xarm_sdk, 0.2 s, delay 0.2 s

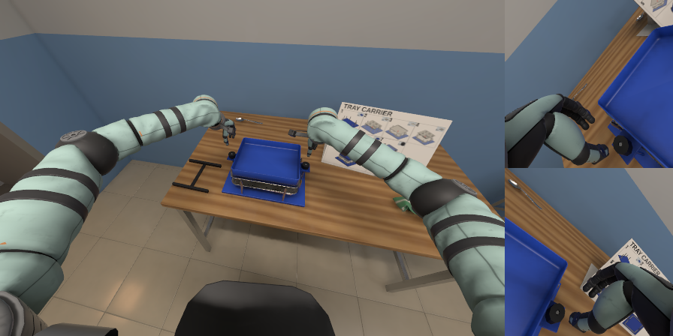R 608 -183 209, 0 0 -100, 92 -40 1, 35, tips 13 16 104, 18 63 105, 3 64 105. L 652 139 212, 0 0 -100, -96 27 0, 35, tips 13 -16 105, 18 -64 105, 3 -63 105. Base. Head 4 44. Camera 112 5 648, 66 5 -75, 7 -100 -1
right.set_servo_cartesian([608.4, -182.7, 209.3, 179.6, 0.1, 66.4])
right.set_gripper_position(365)
right.move_thumb(13.3, 16.0, 104.2)
right.move_index(17.8, 62.8, 105.1)
right.move_middle(3.2, 63.5, 105.3)
left.set_servo_cartesian([652.1, 139.4, 212.0, -179.7, -0.1, -105.7])
left.set_gripper_position(368)
left.move_thumb(13.2, -15.7, 104.6)
left.move_index(18.0, -63.5, 105.3)
left.move_middle(3.4, -62.9, 104.8)
base.move(0.0, 0.0, 0.0)
head.move(4.0, 44.1)

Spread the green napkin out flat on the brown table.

right.set_servo_cartesian([608.1, -183.1, 211.6, 179.9, -0.2, 67.0])
right.set_gripper_position(366)
right.move_thumb(13.1, 15.7, 104.5)
right.move_index(17.4, 62.8, 105.7)
right.move_middle(3.2, 64.1, 105.0)
left.set_servo_cartesian([652.3, 139.3, 214.3, -179.9, -0.1, -104.8])
left.move_thumb(13.1, -15.8, 104.6)
left.move_index(18.0, -63.6, 105.2)
left.move_middle(3.5, -63.3, 104.6)
head.move(3.9, 44.0)
